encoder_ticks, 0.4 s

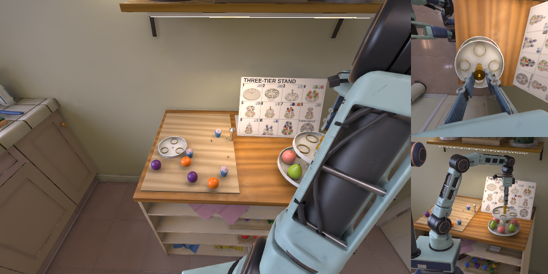R joints 41 20 -8 83 3 77 -146, 376 -366 255, 0 0 -100, 99 11 0, 29. Torso joints 327. Base. Camera 2 122 620, 73 -11 -67, -15 -99 0
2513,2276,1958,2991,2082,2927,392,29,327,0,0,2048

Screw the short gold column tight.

2440,2285,1861,2993,2116,2925,1006,1,327,0,0,2048
